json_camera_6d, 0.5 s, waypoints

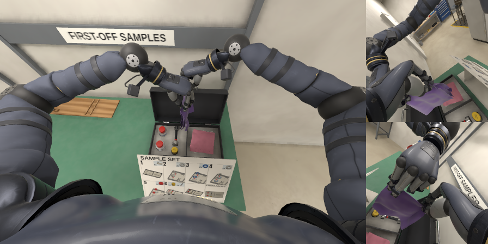R 15 -136 519, -20 50 84, -96 -26 -8, 0, tips 15 38 125, 23 48 125, 6 48 125, -10 43 56, -22 42 51. L 7 -56 466, 21 55 81, -97 1 24, 0, tips 12 -36 125, 25 -47 124, 7 -51 127, -10 -43 56, -22 -42 51. Base. Head 6 57. Camera 1639, 0 -54 -84
{"right": {"position": [0.015, -0.136, 0.519], "rotation": [-0.174, 0.828, -0.534, -0.963, -0.256, -0.082], "gripper": 0.000, "thumb": [0.015, 0.038, 0.125], "index": [0.023, 0.048, 0.125], "middle": [0.006, 0.048, 0.125], "ring": [-0.010, 0.043, 0.056], "little": [-0.022, 0.042, 0.051]}, "left": {"position": [0.007, -0.056, 0.466], "rotation": [-0.124, 0.836, -0.534, -0.970, 0.010, 0.241], "gripper": 0.000, "thumb": [0.012, -0.036, 0.125], "index": [0.025, -0.047, 0.124], "middle": [0.007, -0.051, 0.127], "ring": [-0.010, -0.043, 0.056], "little": [-0.022, -0.042, 0.051]}, "base": [0.000, 0.000, 0.000], "head": [0.100, 0.999]}

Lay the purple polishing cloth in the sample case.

{"right": {"position": [-0.023, -0.044, 0.683], "rotation": [-0.174, 0.828, -0.533, -0.963, -0.256, -0.082], "gripper": 0.000, "thumb": [0.019, 0.068, 0.110], "index": [0.019, 0.034, 0.118], "middle": [0.004, 0.035, 0.117], "ring": [-0.011, 0.044, 0.056], "little": [-0.022, 0.042, 0.051]}, "left": {"position": [-0.031, 0.035, 0.630], "rotation": [-0.175, 0.828, -0.533, -0.973, -0.064, 0.220], "gripper": 0.000, "thumb": [0.019, -0.070, 0.110], "index": [0.019, -0.035, 0.119], "middle": [0.004, -0.034, 0.117], "ring": [-0.010, -0.043, 0.055], "little": [-0.021, -0.041, 0.051]}, "base": [0.000, 0.000, 0.000], "head": [0.102, 0.998]}
